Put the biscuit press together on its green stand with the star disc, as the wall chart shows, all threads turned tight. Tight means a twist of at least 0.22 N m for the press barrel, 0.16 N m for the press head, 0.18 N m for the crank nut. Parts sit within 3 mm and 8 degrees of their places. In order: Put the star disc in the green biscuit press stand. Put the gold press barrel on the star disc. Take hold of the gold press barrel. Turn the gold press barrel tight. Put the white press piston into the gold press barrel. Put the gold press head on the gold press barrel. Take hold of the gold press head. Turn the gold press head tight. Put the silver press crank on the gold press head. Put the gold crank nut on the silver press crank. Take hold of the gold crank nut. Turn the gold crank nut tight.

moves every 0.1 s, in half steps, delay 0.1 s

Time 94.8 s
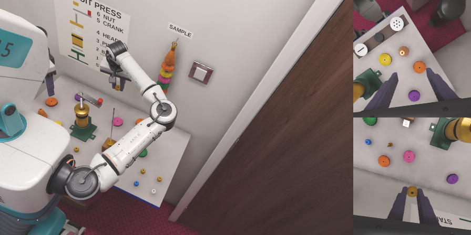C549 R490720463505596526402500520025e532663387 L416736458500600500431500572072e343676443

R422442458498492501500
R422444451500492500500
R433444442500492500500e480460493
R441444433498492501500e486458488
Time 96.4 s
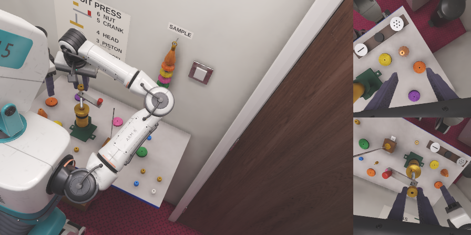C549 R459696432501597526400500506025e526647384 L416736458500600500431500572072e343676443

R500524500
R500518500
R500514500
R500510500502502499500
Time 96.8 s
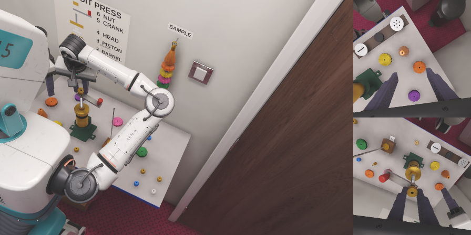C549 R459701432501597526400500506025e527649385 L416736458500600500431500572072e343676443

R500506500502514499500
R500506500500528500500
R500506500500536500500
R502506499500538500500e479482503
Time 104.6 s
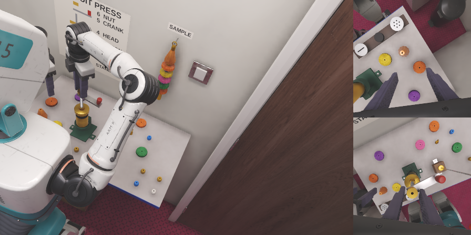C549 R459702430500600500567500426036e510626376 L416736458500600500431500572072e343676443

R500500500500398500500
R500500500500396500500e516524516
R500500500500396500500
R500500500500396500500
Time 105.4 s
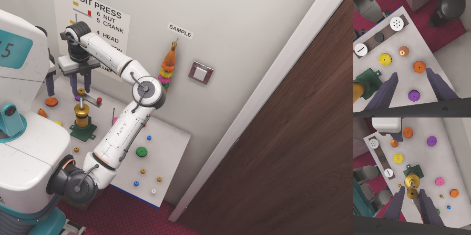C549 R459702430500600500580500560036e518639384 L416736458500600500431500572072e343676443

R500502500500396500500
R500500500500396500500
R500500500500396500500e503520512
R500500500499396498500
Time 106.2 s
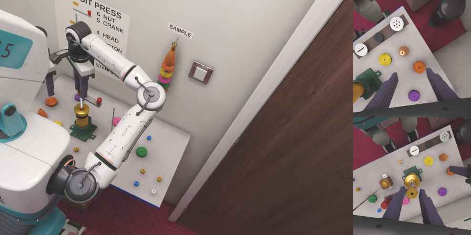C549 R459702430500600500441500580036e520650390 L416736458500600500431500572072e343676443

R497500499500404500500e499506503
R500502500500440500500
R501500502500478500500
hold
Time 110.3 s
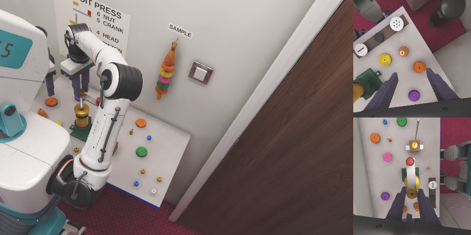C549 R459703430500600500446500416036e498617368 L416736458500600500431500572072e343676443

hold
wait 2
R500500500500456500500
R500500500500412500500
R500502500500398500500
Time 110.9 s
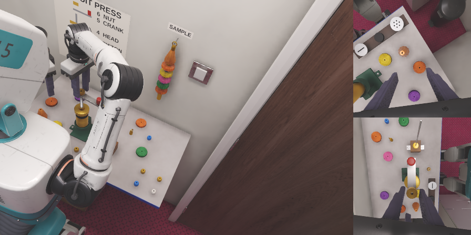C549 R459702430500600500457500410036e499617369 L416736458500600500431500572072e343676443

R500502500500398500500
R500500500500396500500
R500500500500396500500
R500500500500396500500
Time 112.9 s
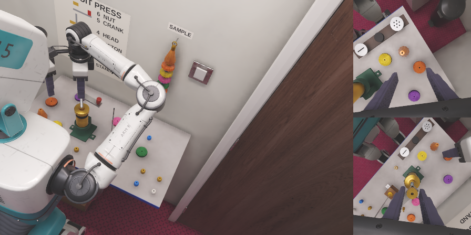C549 R459702430500600500467500594036e520647388 L416736458500600500431500572072e343676443

R500500500499396498500e501518509
R498502501501398497500
R498500501500398500500e499504503
R500500500500396500500e502498499
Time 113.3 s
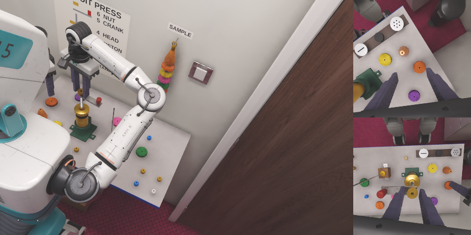C549 R459702430500600500415500552036e520652391 L416736458500600500431500572072e343676443

R502500499500402500500
R499502498500440500500
R500500500500480500500
hold
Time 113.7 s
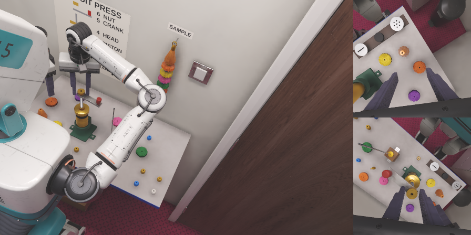C549 R459703430500600500402500483036e521653391 L416736458500600500431500572072e343676443

R500500500500500500481
hold
hold
hold
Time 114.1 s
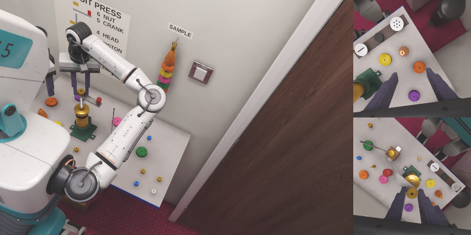C549 R459702430500600500402500479025e521653391 L416736458500600500431500572072e343676443

hold
hold
R500500500500508500500
R500500500500544500500
R500500500500584500500e497478490
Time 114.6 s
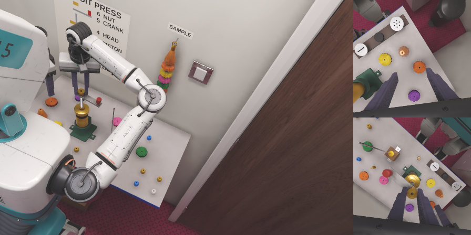C549 R459702430500600500402500481025e521653391 L416736458500600500431500572072e343676443

R500500500500602500500
R500500500500604500500
R500500500500604500500
R500500500500606500500e495472487
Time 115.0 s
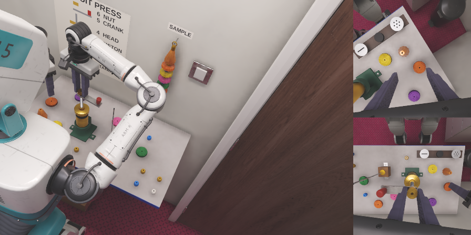C549 R459703430500600500413500549025e520649389 L416736458500600500431500572072e343676443

R500500500500606500500
R500500500500604500500
R500500500500604500500
R500500500500604500500e491472485
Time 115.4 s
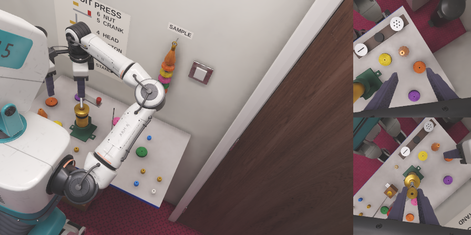C549 R459703430501600500483500599025e519643386 L416736458500600500431500572072e343676443

R500500500500606500500
R500500500500606500500
R500500500500604500500e490472483
R500500500500604500500
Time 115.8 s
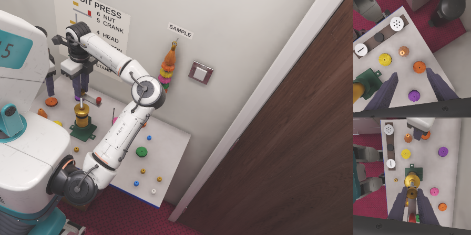C549 R459703430500600499559500581025e517638383 L416736458500600500431500572072e343676443

R500500500500606500500
R500500500500606500500
R500500500500604500500e481468479
R500500500500604500500
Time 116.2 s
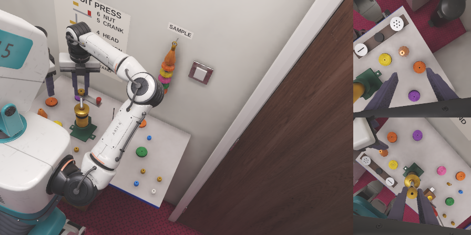C549 R459703430500600499597500525025e514632380 L416736458500600500431500572072e343676443

R500500500500604500500
R500500500502604499500
R500500500502606499500
R500500500500606500500e468470477
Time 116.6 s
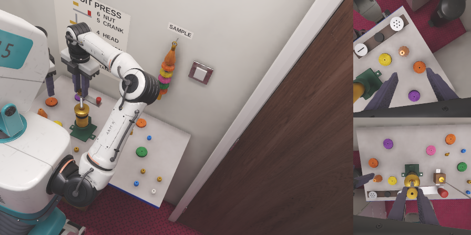C549 R459703430500600499586500449025e510625376 L416736458500600500431500572072e343676443

R500500500500604500500
R500500500500604500500
R500500500500604500500e478484487
R500500500500604500500e493496497
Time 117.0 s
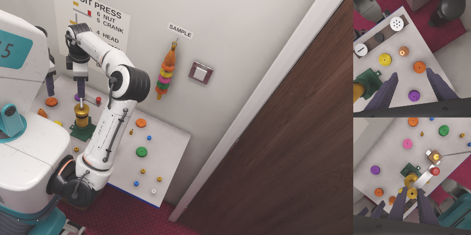C549 R459703430499600500513500401025e503619371 L416736458500600500431500572072e343676443

R500500500500606500500
R500500500500598500511
R500500500500562500500
R500500500500522500500
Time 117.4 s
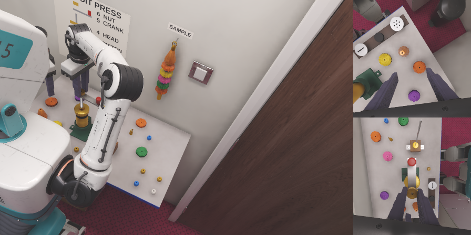C549 R459703430500600500444500417025e498617369 L416736458500600500431500572072e343676443

hold
hold
hold
hold
R500500500500456500500
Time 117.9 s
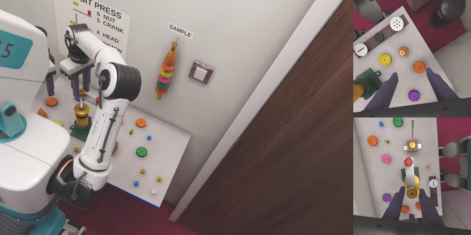C549 R459703430500600500440500420036e497616368 L416736458500600500431500572072e343676443

R500500500500412500500
R501500502500398500500
R500500500500398500500
R500500500502396499500
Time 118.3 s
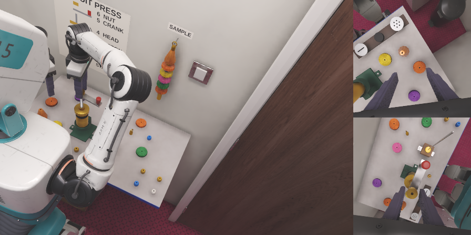C549 R459703430499600500498500400036e503620371 L416736458500600500431500572072e343676443

R500500500500396500500
R500500500500398500500
R500502500500398500500
R499502498500396500500
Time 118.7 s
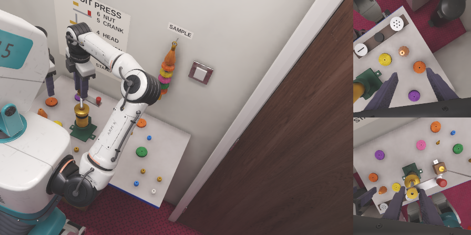C549 R459703430499600500569500427036e510626376 L416736458500600500431500572072e343676443

R500500500500396500500
R500500500500396500500e515524517
R500500500500396500500
R500500500500396500500
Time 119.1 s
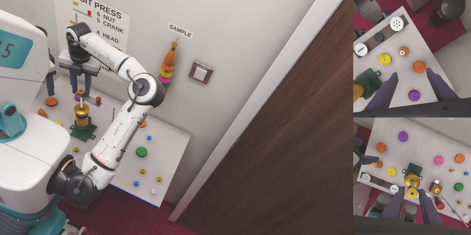C549 R459703430500600500600500498036e515633380 L416736458500600500431500572072e343676443

R500500500500398500500
R500500500500398500500
R500500500500396500500e508524514
R500502500500396500500
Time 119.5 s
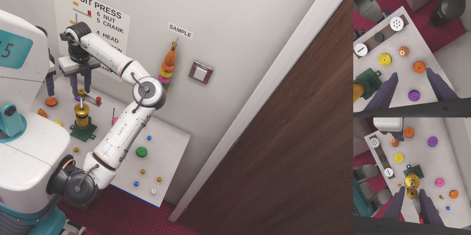C549 R459703430500600500572500569036e518639384 L416736458500600500431500572072e343676443

R500502500500396500500
R500500500500396500500
R500500500500396500500e503518510
R500500500500398500500
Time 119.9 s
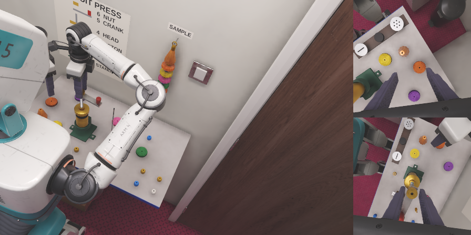C549 R459703430500600500512500599036e520645387 L416736458500600500431500572072e343676443

R500500500500398500500
R500500500500396500500
R500500500500396500500
R499500498501396497500
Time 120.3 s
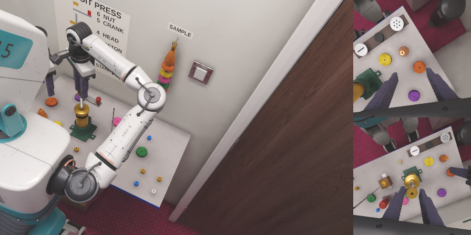C549 R459703430500600500431500572036e521650389 L416736458500600500431500572072e343676443

R500500500501396497500e499510505
R498502501500396500500e499494498
R500500500500404500500
R500500500500440500500
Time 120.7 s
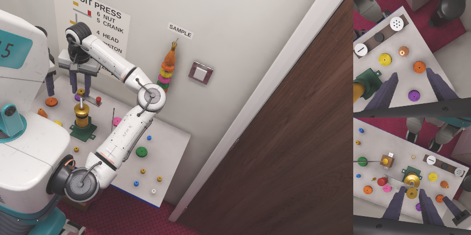C549 R459703430500600500400500503036e521652391 L416736458500600500431500572072e343676443

hold
R500500500500496500500
R500500500500500500481
hold
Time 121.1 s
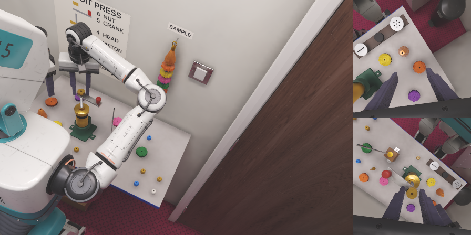C549 R459703430500600501401500485036e521653391 L416736458500600500431500572072e343676443

R500500500
hold
hold
hold
R499500498500508500500
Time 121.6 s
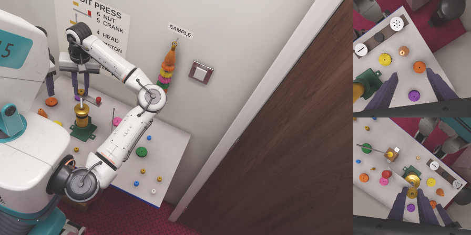C549 R459703431500600500401500485025e521653391 L416736458500600500431500572072e343676443

R499500498500544500500
R499500498500582500500e498478489
R499500498500600500500
R499500498500604500500
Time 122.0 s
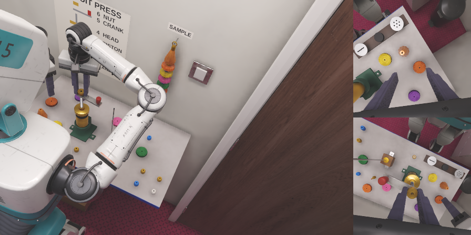C549 R459703431500600501402500517025e521651390 L416736458500600500431500572072e343676443

R499500498500604500500
R499500498500604500500e495472487
R499500498500604500500
R499500498500604500500
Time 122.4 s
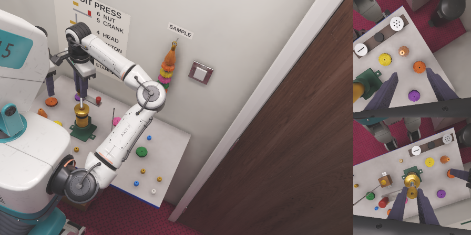C549 R459703430500600500435500576025e520646388 L416736458500600500431500572072e343676443

R499500498500604500500
R497500499500604500500e491472485
R498500501500604500500
R498500501500604500500
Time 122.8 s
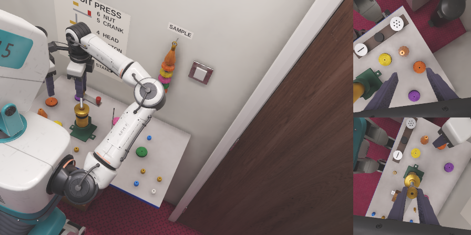C549 R459703430501600500518500598025e518640385 L416736458500600500431500572072e343676443

R498500501501604502500e490472483
R498500501501604502500
R498500501500604500500
R498500501500604500500
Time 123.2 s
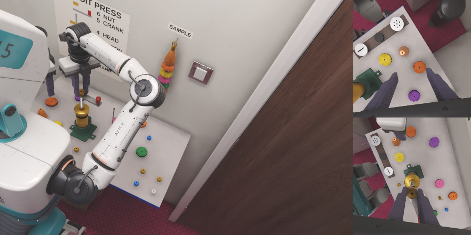C549 R459703430500600499582500557025e516634381 L416736458500600500431500572072e343676443

R498500501500604500500e481468479
R498500501500604500500
R500500500500604500500
R500500500500604500500
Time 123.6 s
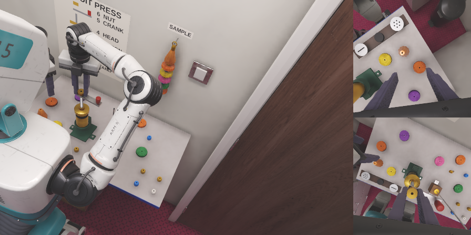C549 R459703430500600499598500482025e512628378 L416736458500600500431500572072e343676443

R500500500502604499500
R500500500502604499500e468470477
R500500500500602500500
R500500500500602500500
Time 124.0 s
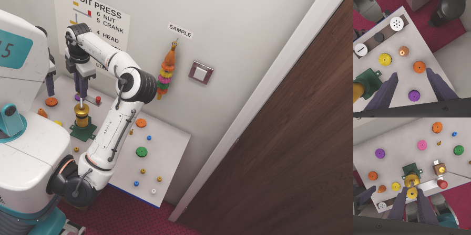C549 R459703430500600500557500417025e506622373 L416736458500600500431500572072e343676443

R500500500500604500500e476484487
R500500500500604500500
R500500500500604500500
R500500500500598500511
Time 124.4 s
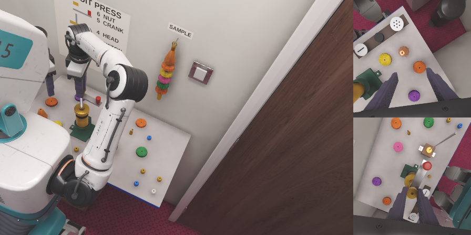C549 R459703430499600500482500402025e500618370 L416736458500600500431500572072e343676443

R500500500500560500500
R500500500500522500500
hold
hold
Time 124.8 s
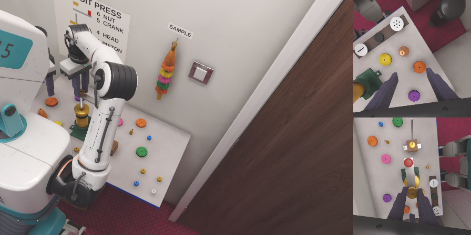C549 R459703430500600500439500421025e495615367 L416736458500600500431500572072e343676443

hold
hold
hold
R500500500500456500500
R500500500500412500500
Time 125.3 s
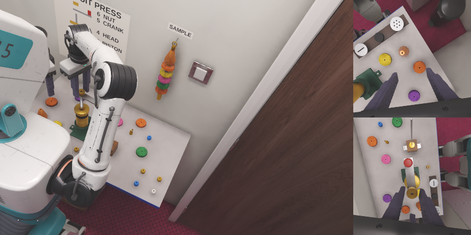C549 R459703430500600500442500418036e495615367 L416736458500600500431500572072e343676443

R500500500500398500500
R500500500500398500500
R500500500500396500500
R501500502502396499500
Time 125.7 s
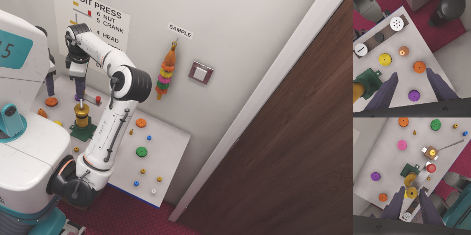C549 R459703430499600500516500401036e503620371 L416736458500600500431500572072e343676443

R500500500500396500500
R499500498500396500500
R500500500500398500500e522524517
R500500500500398500500
